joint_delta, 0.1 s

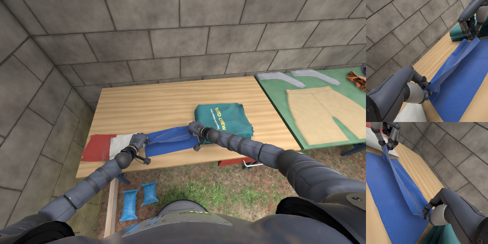R joints 33 30 -72 72 6 -13 40, 561 -92 845, 28 12 -95, 74 60 29, 0, tips 11 40 124, 17 50 125, 6 45 63, -10 43 56, -22 42 51. L joints 8 35 -46 87 -23 -20 63, 514 173 856, 36 -11 -93, -88 29 -37, 0, tips 15 -42 124, 24 -47 124, 6 -48 125, -10 -43 56, -22 -42 51. Torso joints 896. Base. Head -5 55. Camera 122 -6 1596, 57 -5 -82, -9 -100 0

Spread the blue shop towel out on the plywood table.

R475502517504479509495500t509534483i507467482m500499501r500500500l501499500 L467486525496465514505500t505468483i494514493m498516491r500500500l500500500 B500500500 E501500
